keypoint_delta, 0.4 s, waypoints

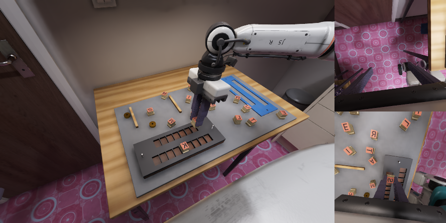R 104 368 304, -6 99 -12, 41 -8 -91, 23. L -418 318 34, 0 100 0, 90 0 43, 128. Base. Head -25 47. Camera 458, 0 73 68, 100 0 0

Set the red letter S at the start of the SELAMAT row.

R499513501510499479491502520 L500500500 B500500500 E501500
